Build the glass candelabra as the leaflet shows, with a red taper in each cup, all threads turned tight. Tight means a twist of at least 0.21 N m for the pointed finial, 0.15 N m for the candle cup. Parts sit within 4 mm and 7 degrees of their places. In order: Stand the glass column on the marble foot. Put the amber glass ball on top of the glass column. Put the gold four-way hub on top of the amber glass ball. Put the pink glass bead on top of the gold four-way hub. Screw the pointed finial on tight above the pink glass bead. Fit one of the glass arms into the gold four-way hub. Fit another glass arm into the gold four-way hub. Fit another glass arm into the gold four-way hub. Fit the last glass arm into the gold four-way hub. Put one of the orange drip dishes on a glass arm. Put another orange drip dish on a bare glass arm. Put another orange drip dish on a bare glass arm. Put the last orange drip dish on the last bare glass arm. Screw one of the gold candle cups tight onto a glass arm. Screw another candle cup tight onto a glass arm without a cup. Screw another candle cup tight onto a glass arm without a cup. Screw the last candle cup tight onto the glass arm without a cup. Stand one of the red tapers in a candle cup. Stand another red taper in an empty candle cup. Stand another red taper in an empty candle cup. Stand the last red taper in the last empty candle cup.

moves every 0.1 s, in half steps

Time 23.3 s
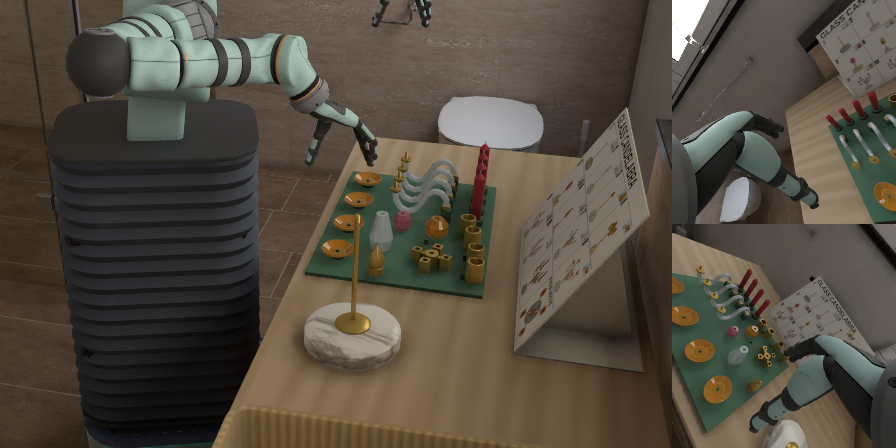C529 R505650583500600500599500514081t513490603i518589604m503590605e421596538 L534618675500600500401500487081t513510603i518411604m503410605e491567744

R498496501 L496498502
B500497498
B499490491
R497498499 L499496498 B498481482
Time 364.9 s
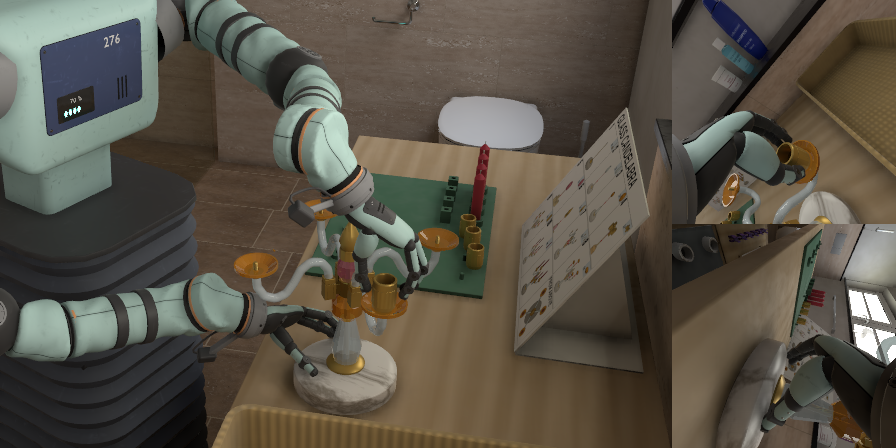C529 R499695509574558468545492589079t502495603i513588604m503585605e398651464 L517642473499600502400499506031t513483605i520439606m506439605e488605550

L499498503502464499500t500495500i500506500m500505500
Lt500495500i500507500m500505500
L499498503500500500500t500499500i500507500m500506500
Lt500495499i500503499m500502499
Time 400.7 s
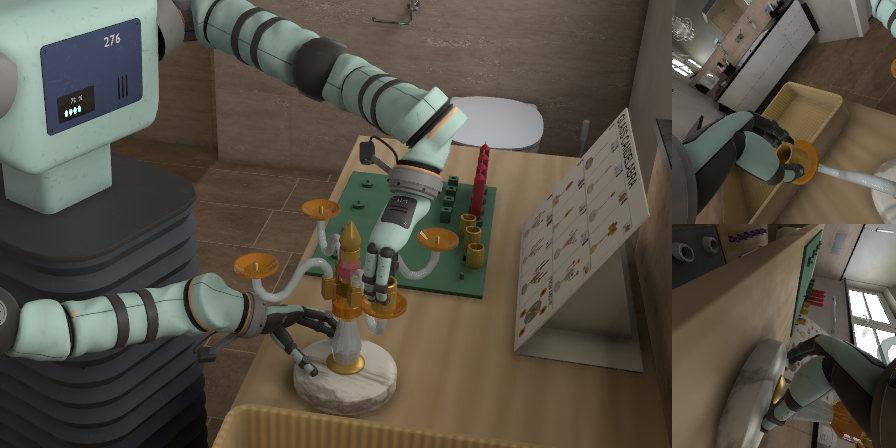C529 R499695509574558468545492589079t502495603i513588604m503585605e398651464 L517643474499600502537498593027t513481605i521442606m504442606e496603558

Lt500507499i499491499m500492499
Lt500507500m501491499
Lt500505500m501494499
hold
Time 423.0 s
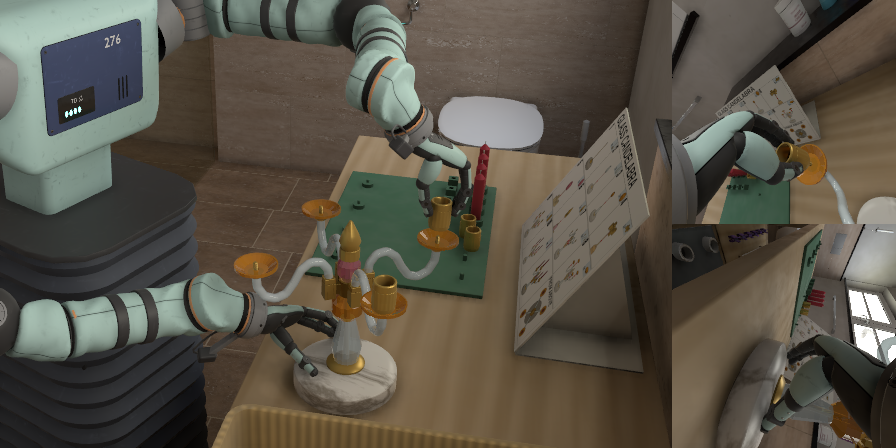C529 R499695509574558468545492589079t502494603i513588604m503585605e398651464 L538637514498600499405498468022t513479604i520445605m505443605e512592582

L501506502
L500508500
L500508500
L500506500
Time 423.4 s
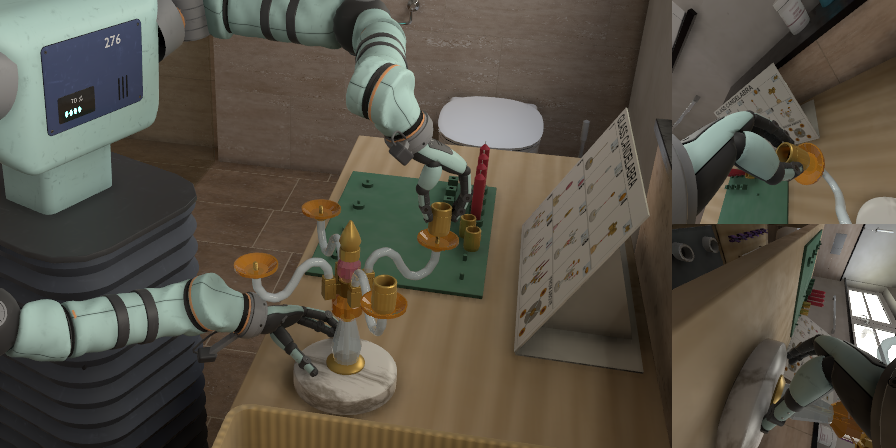C529 R499695509574558468545492589079t502494603i513588604m503585605e398651464 L538639514498600499405498468022t513479604i520445605m505443605e511593582

L500504500
L500504500
L500504500
L498504501
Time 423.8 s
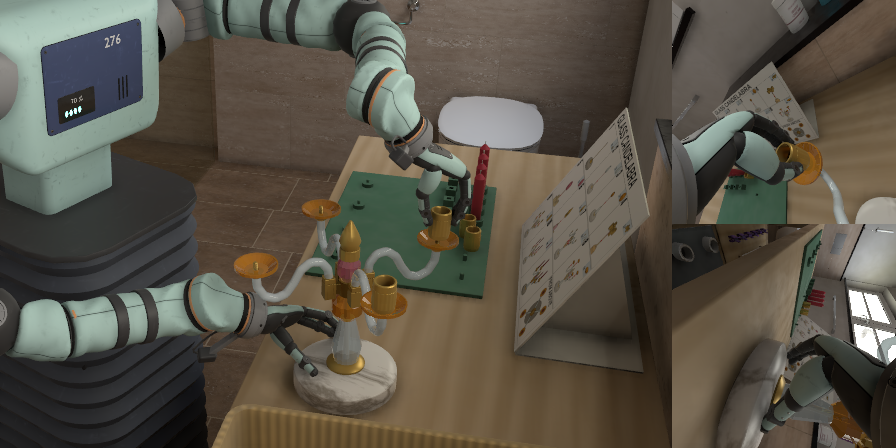C529 R499695509574558468545492589079t502494603i513588604m503585605e398651464 L538640514498600499405498468022t513479604i520445605m505443605e511594582

L498504501
L501504502
L501506502
L500504500
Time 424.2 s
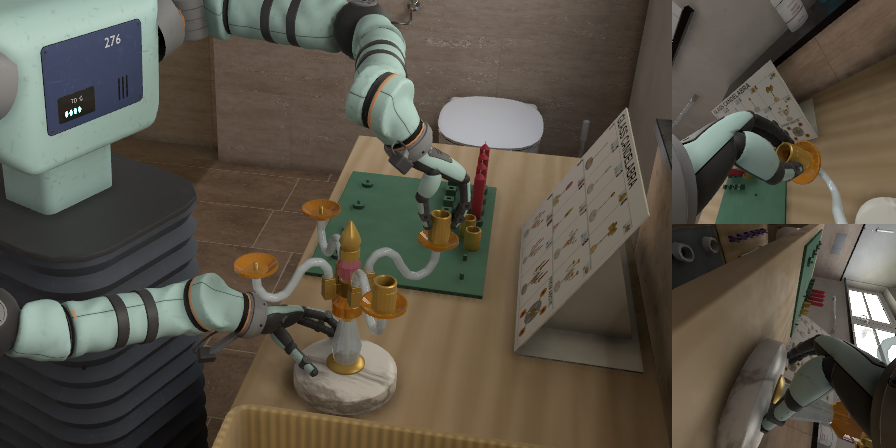C529 R499695509574558468545492589079t502494603i513588604m503585605e398651464 L538642514498600499405498468022t513479604i520445605m505443605e511595582

L500504500
L500504500
hold
hold
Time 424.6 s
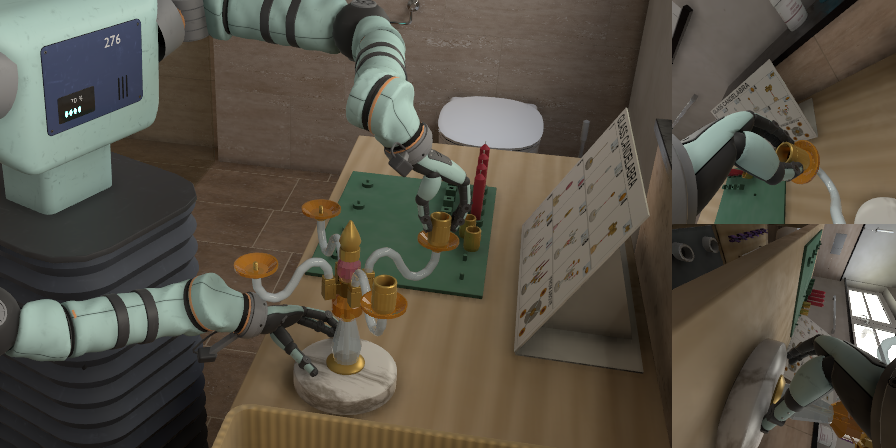C529 R499695509574558468545492589079t502494603i513588604m503585605e398651464 L539642514498600499405498468022t513479604i520445605m505444605e511595582

L498498501500518500500
L498498501500538500500
L498500501500558500500
L498500501500572500500t501484495i498509497
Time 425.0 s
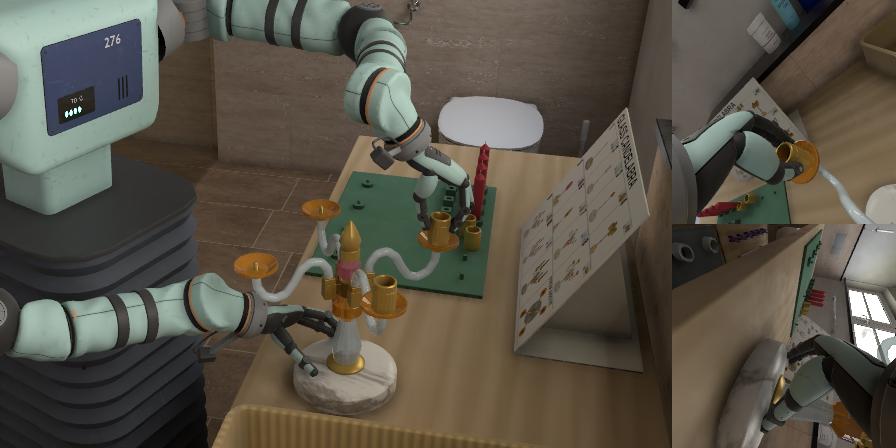C529 R499695509574558468545492589080t502494603i513588604m503585605e398651464 L538642514498600500400498501022t514479604i520444605m505443605e513598588

L498500501498576501500
L500500500497578499500
L498500501497580499500
L498500501498580501500
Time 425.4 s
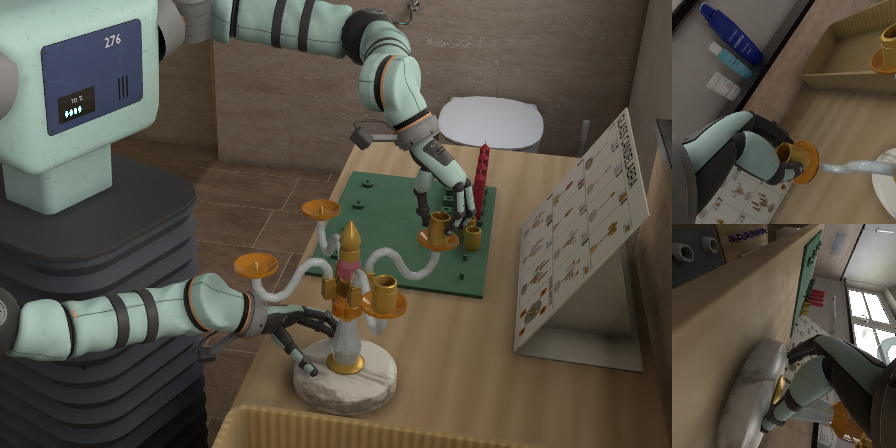C529 R499695509574558468545492589080t502494603i513588604m503585605e398651464 L538642514498600500418498557022t514479604i519445605m505444605e515603601

L500498500498578501500
L500498500496578502500
L498500501496578502500
L498500501497578499500
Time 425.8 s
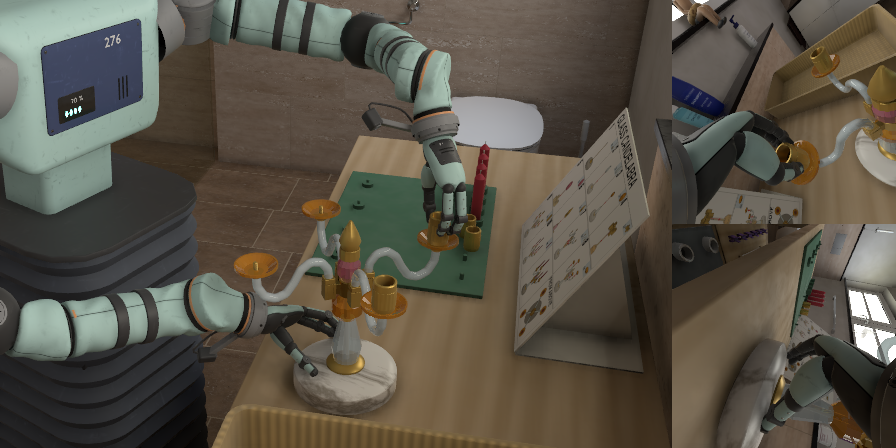C529 R499695509574558468545492589080t502494603i513588604m503585605e398651464 L538643514498600500464499593022t514479604i519445605m505444605e515607607

L500498500497578499500
L500498500498578501500
L500500500498578501500
L500500500497576499500
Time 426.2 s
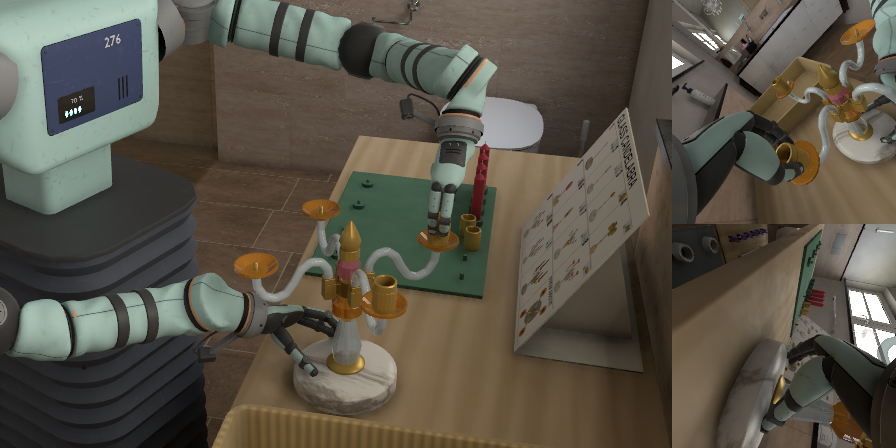C529 R499695509574558468545492589080t502494603i513588604m503585605e398651464 L538643514498600499522501598022t514479604i519445605m505444605e514609602

L498498501499564498500
L497498499499546498500t500487497i500506499m500506498
L500500500500526500500t500496499i500502499m500502499
Lt500501500i500499500m500499500
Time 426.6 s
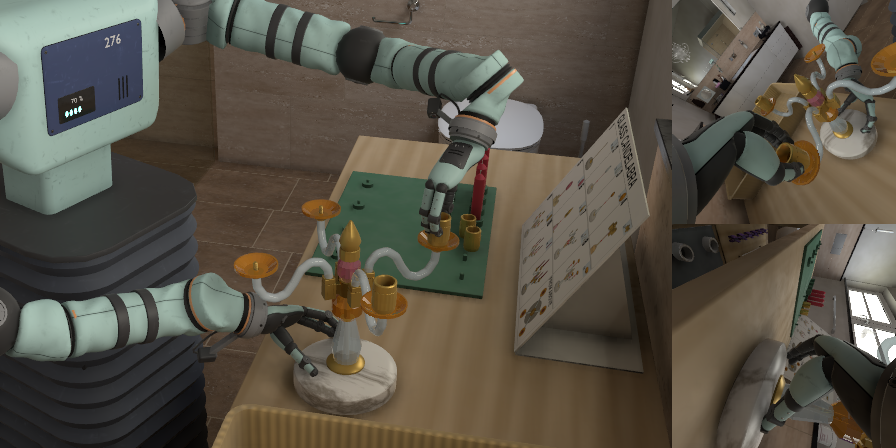C529 R499695509574558468545492589080t502494603i513588604m503585605e398651464 L538642514498600499550502587024t514480604i520444605m505444605e513609593

Lt500501500i499499500m500499500
Lt500501500i500498500m500498500
Lt500502500i500497500m500497500
Lt500505500i500493500m500493500
Lt499508500i500491500m500491500
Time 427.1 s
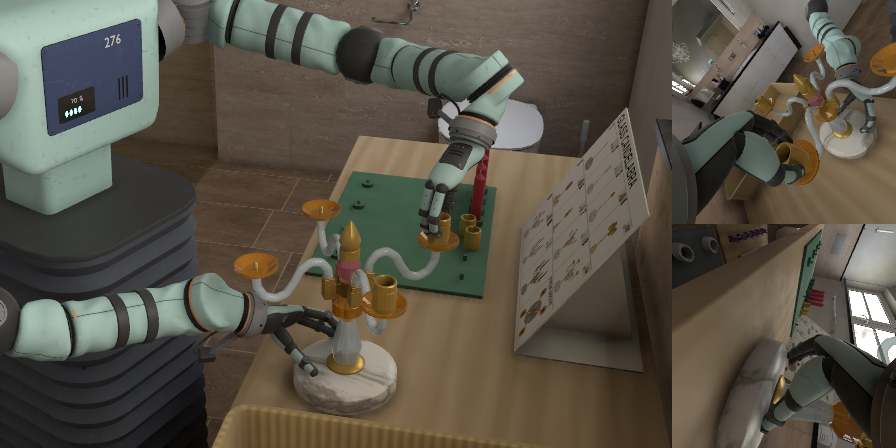C529 R499695509574558468545492589080t502494603i513588604m503585605e398651464 L538643514498600499550502587031t514483604i520440605m505440605e513609593

Lt499506500
Lt499503500
hold
Li500499500
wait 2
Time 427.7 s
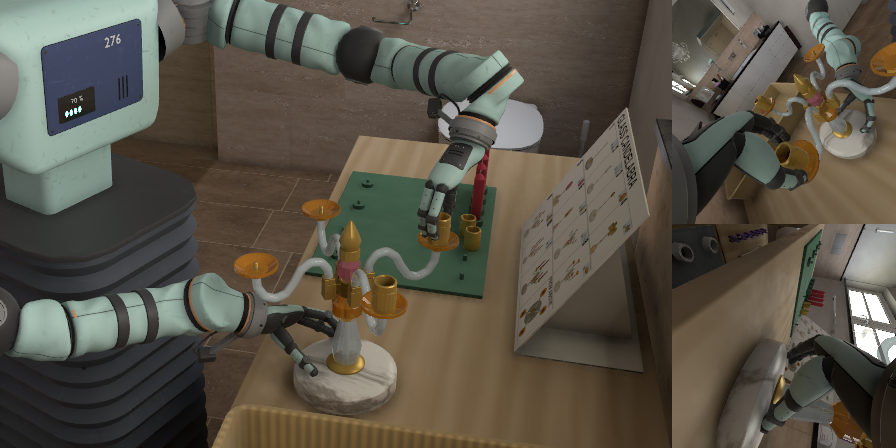C529 R499695509574558468545492589080t502494603i513588604m503585605e398651464 L538643514498600499550502587044t513489604i520433605m505433605e513609593

L500496500500486500500
L500494500501468502500
L500496500503444501500
L500498500503420501500
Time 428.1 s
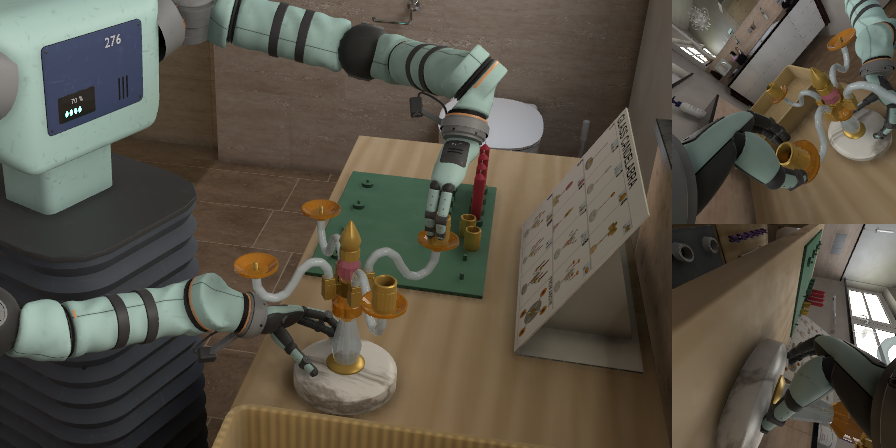C529 R499695509574558468545492589080t502494603i513588604m503585605e398651464 L538642514497600501519500598044t513489604i520433605m505433605e514609599

L498498501500410500500
L498498501500410500500
L500498500501410502500
L501496497501408502500
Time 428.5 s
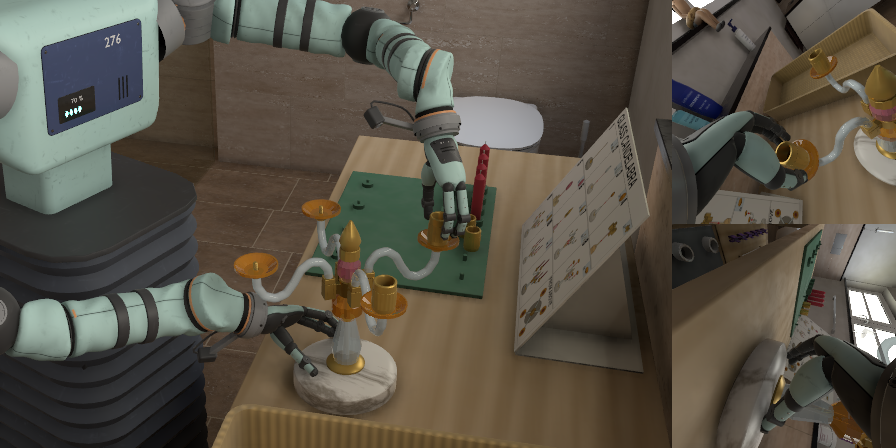C529 R499695509574558468545492589080t502494603i513588604m503585605e398651464 L538642515497600500452499588044t513489604i520433605m505433605e515605608

L501498497503408501500
L499498498503408501500
L499498498503408501500
L502496499504408500500t500497500i500502500m500503500
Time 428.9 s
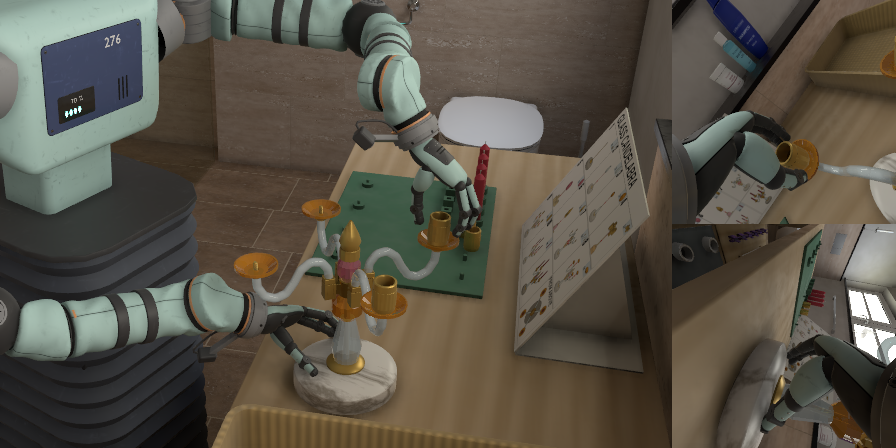C529 R499695509574558468545492589080t502494603i513588604m503585605e398651464 L538642514496600499407497536044t513489604i520433605m505433605e515600600

L502496499504406500500t500495500i500505500m500505500
L500498500504410500500t500495500
L500498500504426498500t500495500i500505500m500505500
L500496500504444498500t500496500i500504500m500505500
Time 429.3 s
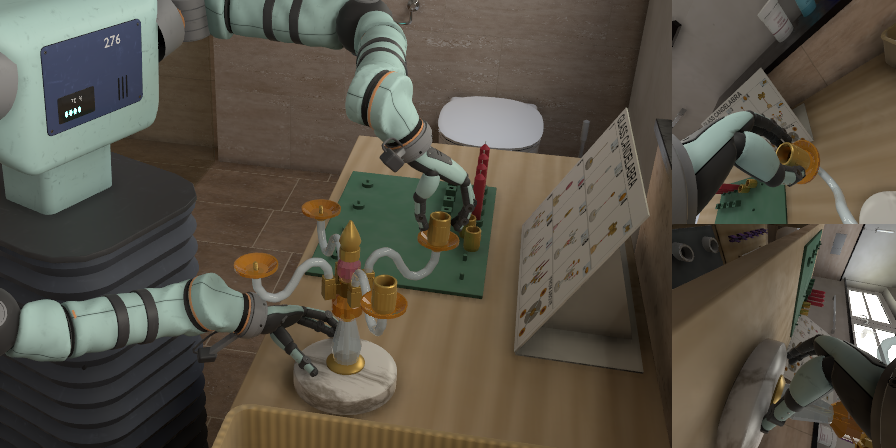C529 R499695509574558468545492589079t502494603i513588604m503585605e398651464 L539642514498600498403498476032t513483604i520438605m505439605e513594585

L498496501503470501500t500496500i500504500m500505500
Lt500496500i500504500m500505500
Lt500496500i500504500m500505500
Lt500501500i500504500m500499500
Lt500499500i500499500m500501500
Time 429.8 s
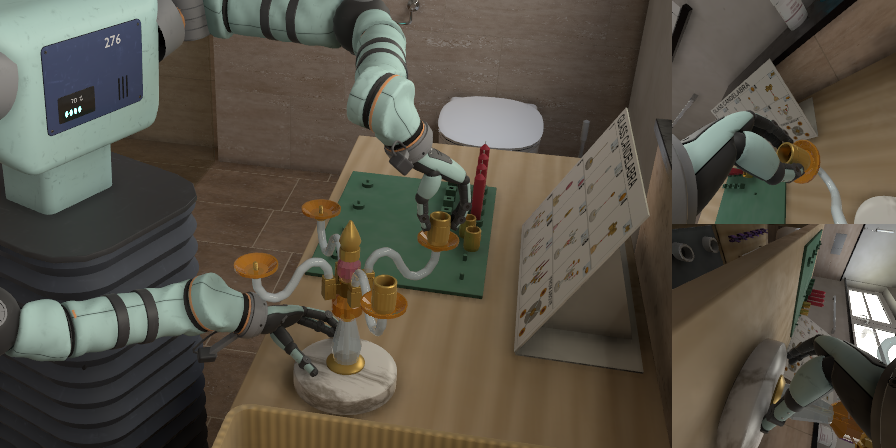C529 R499695509574558468545492589080t502494603i513588604m503585605e398651464 L538642514498600499405497468026t513481605i520443605m505443606e511593582

L500500500500504500500t500492498i500502499m500504498
L500500500500520500500t501486497i499505499m500507498
L500498500500538500500
L498498501497556499500i499506499
